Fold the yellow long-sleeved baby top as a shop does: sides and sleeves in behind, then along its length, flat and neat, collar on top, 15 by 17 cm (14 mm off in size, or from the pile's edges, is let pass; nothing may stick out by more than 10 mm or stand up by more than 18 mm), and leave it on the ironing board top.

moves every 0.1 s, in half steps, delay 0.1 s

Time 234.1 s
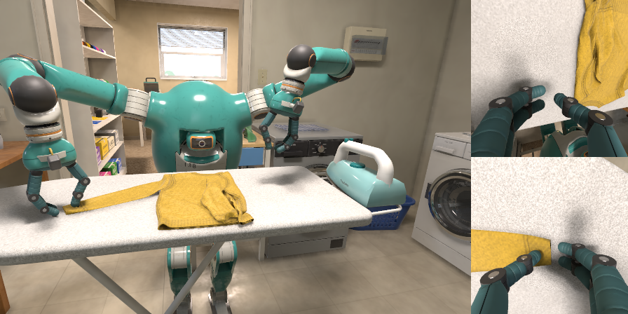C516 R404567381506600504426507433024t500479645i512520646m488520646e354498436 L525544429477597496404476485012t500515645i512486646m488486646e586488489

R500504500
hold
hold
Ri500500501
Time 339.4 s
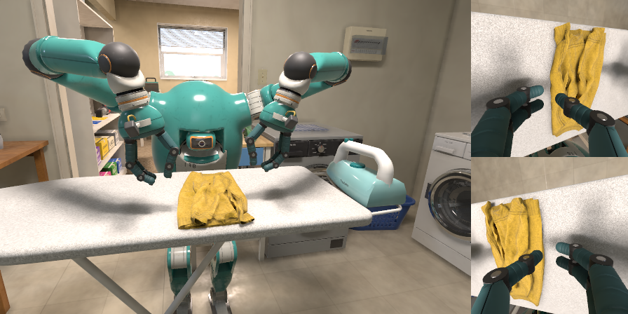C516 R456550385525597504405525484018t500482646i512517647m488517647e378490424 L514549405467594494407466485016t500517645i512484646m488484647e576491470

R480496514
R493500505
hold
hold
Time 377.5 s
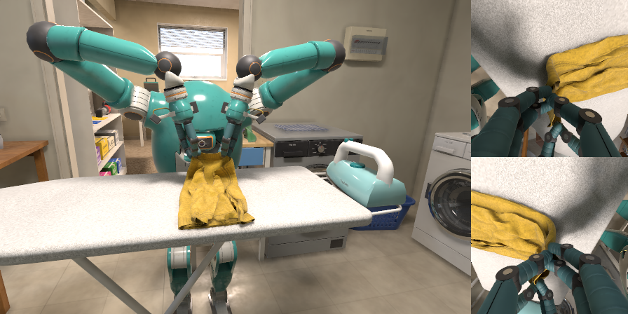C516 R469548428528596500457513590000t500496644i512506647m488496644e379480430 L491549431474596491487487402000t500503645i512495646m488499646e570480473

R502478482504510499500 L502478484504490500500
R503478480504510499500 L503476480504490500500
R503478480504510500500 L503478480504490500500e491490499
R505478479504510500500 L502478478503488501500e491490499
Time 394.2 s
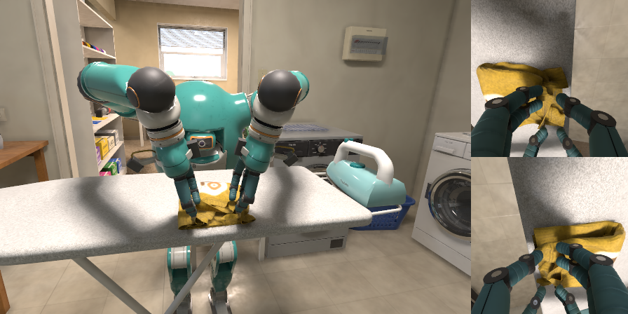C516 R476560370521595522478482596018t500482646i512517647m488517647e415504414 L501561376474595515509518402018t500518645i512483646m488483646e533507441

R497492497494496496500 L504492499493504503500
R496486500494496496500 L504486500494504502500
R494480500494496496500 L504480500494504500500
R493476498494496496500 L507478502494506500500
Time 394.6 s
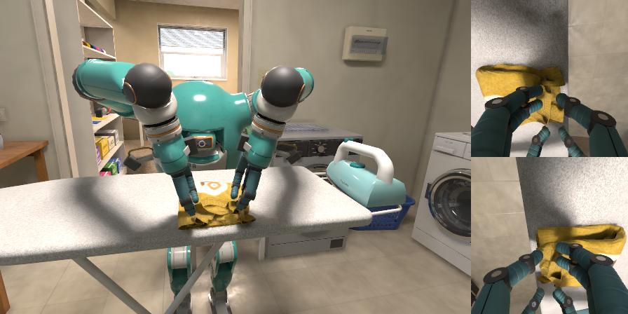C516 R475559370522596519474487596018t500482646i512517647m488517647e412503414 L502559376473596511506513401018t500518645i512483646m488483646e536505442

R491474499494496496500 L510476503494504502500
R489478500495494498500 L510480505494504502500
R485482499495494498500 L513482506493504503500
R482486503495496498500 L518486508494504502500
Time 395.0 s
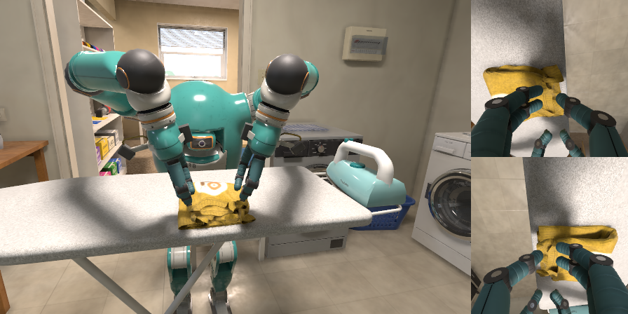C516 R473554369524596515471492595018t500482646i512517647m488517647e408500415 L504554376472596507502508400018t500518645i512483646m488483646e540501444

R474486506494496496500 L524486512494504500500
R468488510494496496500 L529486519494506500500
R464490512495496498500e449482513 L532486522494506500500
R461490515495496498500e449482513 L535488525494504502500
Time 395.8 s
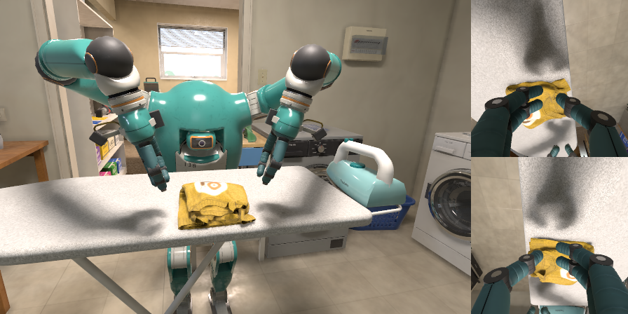C516 R459549374528596509465501594018t500482646i512517647m488517647e388494419 L516549384471596500495499400018t500518645i512483646m488483646e560494454

R459496516494496496500 L539494528494504500500e540486536
R461498515494496496500 L535496525494504502500
R466498513495496498500 L528498522494504502500
R481498507 L518500512
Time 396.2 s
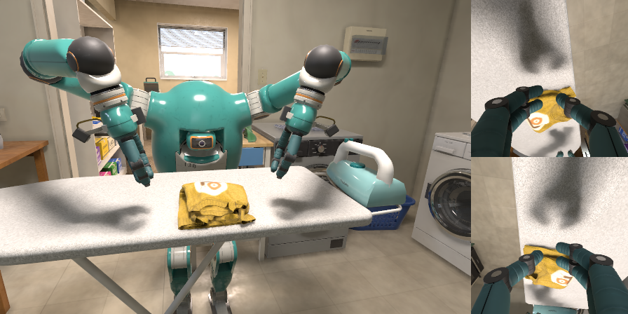C516 R450548377530595506462507592018t500482646i512517647m488517647e377493423 L524548390470595496492494401018t500518645i512483646m488483646e569492462

R494500502
hold
hold
R511498506501502502500t500496500i500504500m500504500
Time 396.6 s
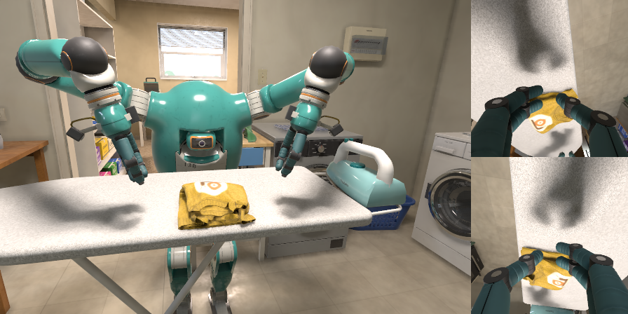C516 R447548378530595505461508592018t500482646i512517647m488517647e374493425 L527548392469595495491492401018t500518645i512483646m488483646e571492465

R521496511500504506500
R527496515501506508500
R530498516503506507500
R531498518503506507500
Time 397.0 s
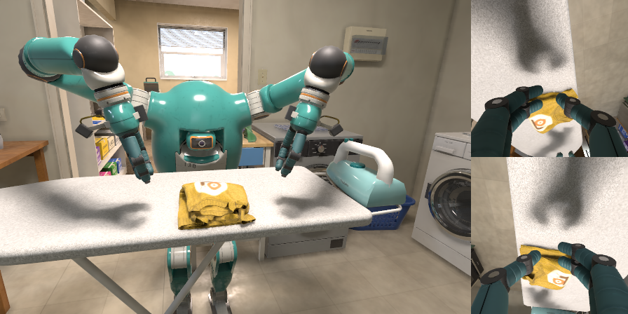C516 R451547380527596505463506593025t500479646i512521647m488520647e377492424 L527548392469595495491492401018t500518645i512483646m488483646e571492464

R533496519502506506500
R536496521500506506500
R536498521501506508500e533482498
R536498521503506507500e535484497
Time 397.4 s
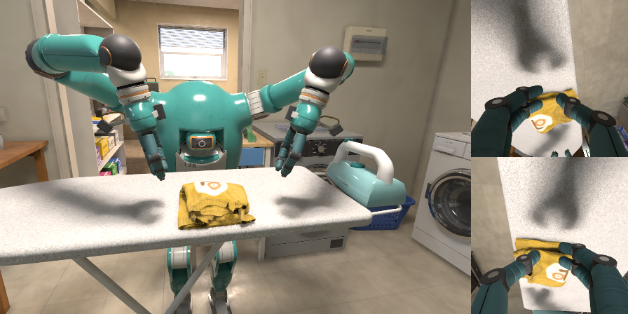C516 R458547384523597505467503594026t500478646i512521647m488521647e383490423 L527548392469595495491492401018t500518645i512483646m488483646e571492464

R537498518502506506500e535486497
R537500518500506506500
R536500521500506506500
R535500519503506507500
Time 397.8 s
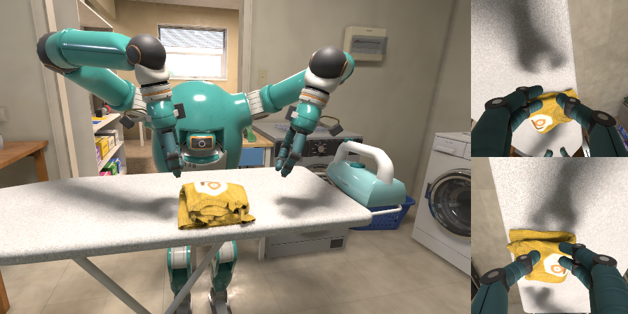C516 R466546388518598505471500596026t500478646i512521647m488521647e391486422 L527548392469595495491492401018t500518645i512483646m488483646e571492464

R534500517503506507500
R537506518500506506500
R537512518500506506500
R537522518500506506500
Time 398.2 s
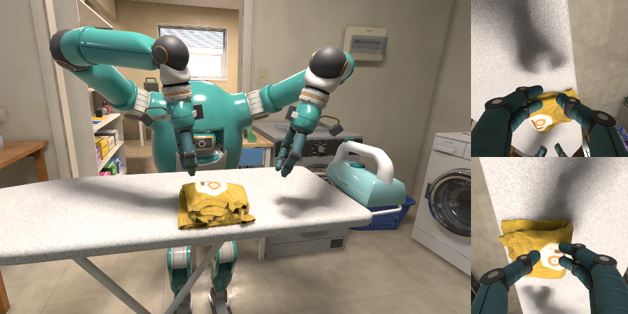C516 R473547392513599506476498597026t500478646i512521647m488521647e399485422 L527548392469595495491492401018t500518645i512483646m488483646e571492464

R534528515500506506500
R526530511500506506500
R518526508500506506500
R508522505500506506500
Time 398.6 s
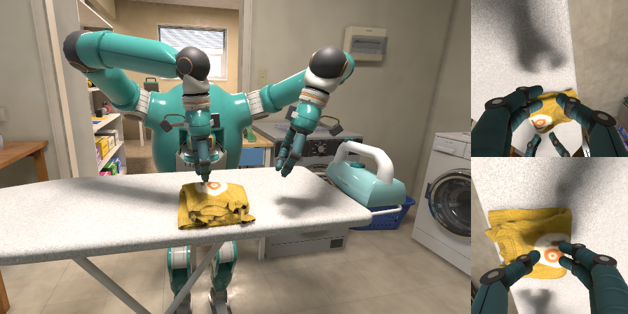C516 R480552396508599506480496598026t500478646i512521647m488521647e407486421 L527548392469595495491492401018t500518645i512483646m488483646e571492464

R503520501500506506500
R500516500501504504500
R500514500
R500514500
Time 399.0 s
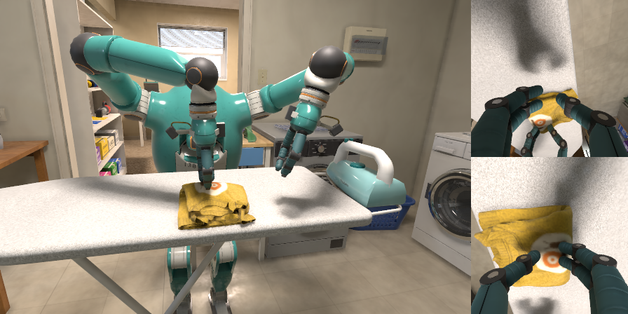C516 R481557396504600506484495599026t500478646i512521647m488521647e410487420 L527548392469595495491492401018t500518645i512483646m488483646e571492464

R500514500
R500512500
R500510500
R500508500
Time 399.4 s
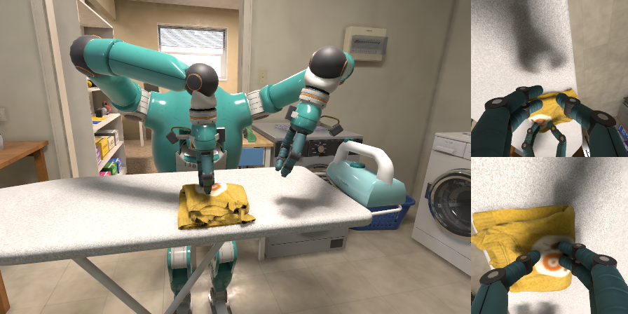C516 R481559396504600506484495599026t500478646i512521647m488521647e410488420 L527548392469595495491492401018t500518645i512483646m488483646e571492464

R500508500
R500506500
R500506500
hold
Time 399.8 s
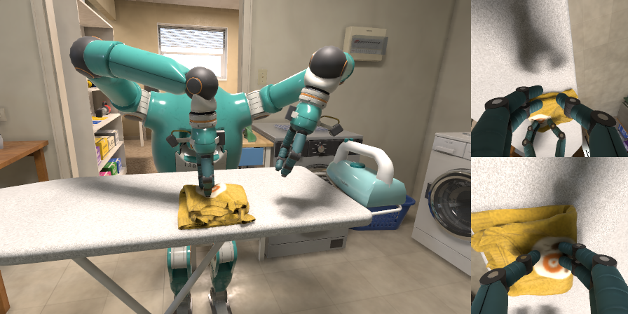C516 R481561396505600506484495599026t500478646i512521647m488521647e410489419 L527548392469595495491492401018t500518645i512483646m488483646e571492464

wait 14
Ri500499500
hold
hold
hold
hold
hold
Ri500501500
hold
hold
hold
hold
hold
hold
hold
hold
hold
R500502500
R500506500
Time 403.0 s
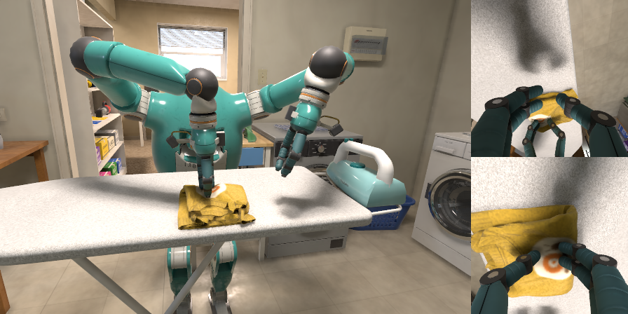C516 R481561396505600506484495599026t500478646i512521647m488521647e410489419 L527548392469595495491492401018t500518645i512483646m488483646e571492464

R500508500
R500508500
R500508500
R500506500i500499500
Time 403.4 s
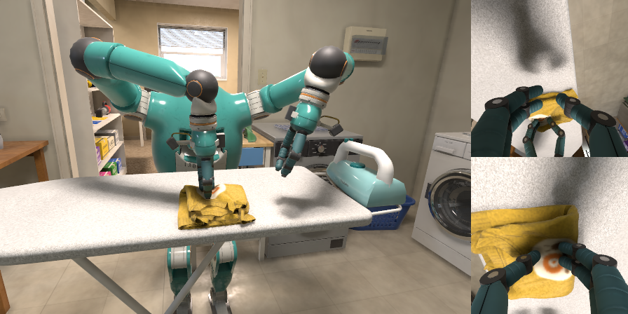C516 R481563396505600506484495599025t500478645i512521647m488521647e411490419 L527548392469595495491492401018t500518645i512483646m488483646e571492464

R500504500t500499500
Rm500501500
hold
R500502500
hold
R500500500i500501500
R500496500
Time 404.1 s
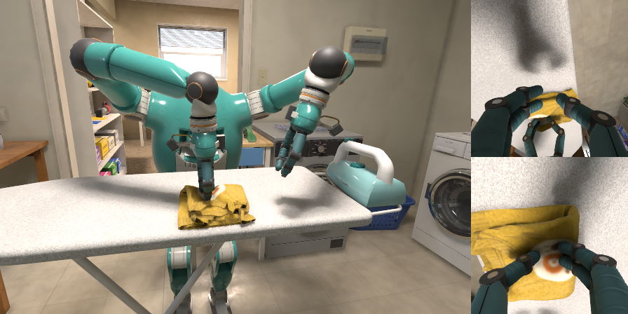C516 R481563396504600506484495599026t500478645i512520646m488521646e411490419 L527548392469595495491492401018t500518645i512483646m488483646e571492464

R500494500
R497494499
R497494499
R496496500
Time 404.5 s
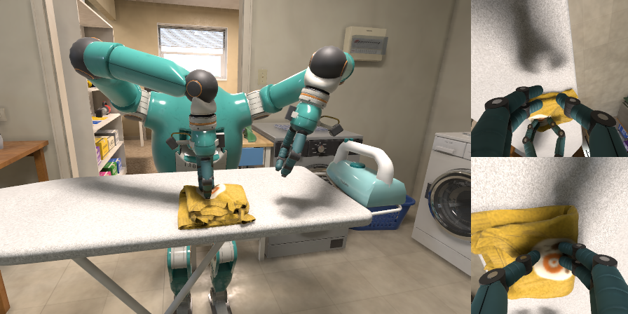C516 R481562396504600506484495599026t500478645i512521646m488521646e410490419 L527548392469595495491492401018t500518645i512483646m488483646e571492464

R496498500
R495500498
R495496498500498500500
R496492500
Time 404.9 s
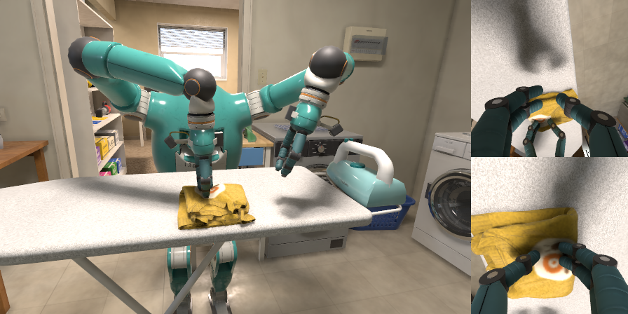C516 R480562396505600506484495599026t500478645i512521646m488521646e409489419 L527548392469595495491492401018t500518645i512483646m488483646e571492464

R498486501499496498500
R500484500497494499500
R500482500
R500482500499496498500
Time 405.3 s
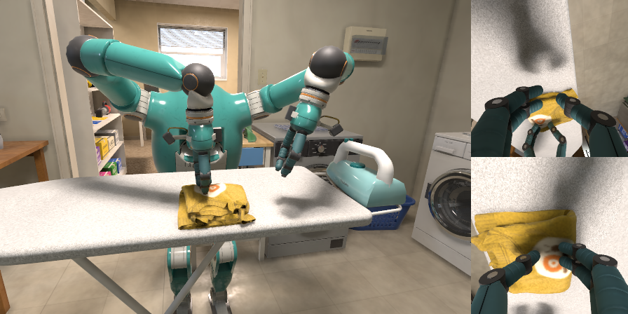C516 R480559396505600505481496598026t500478645i512521646m488521646e408488420 L527548392469595495491492401018t500518645i512483646m488483646e571492464

R497482499499496498500e498486507
R497482499500496500500e498486507
R498482501500496500500
R498484501497496499500
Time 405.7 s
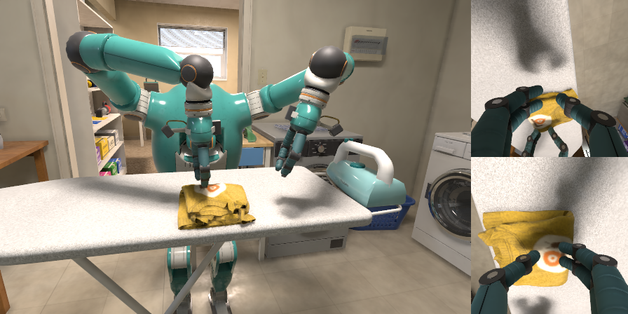C516 R479555396505600505479496598026t500478645i512521646m488521646e408486421 L527548392469595495491492401018t500518645i512483646m488483646e571493464

R491488499497496499500
R484486498499496498500
R473486496499496498500
R462488495499496498500
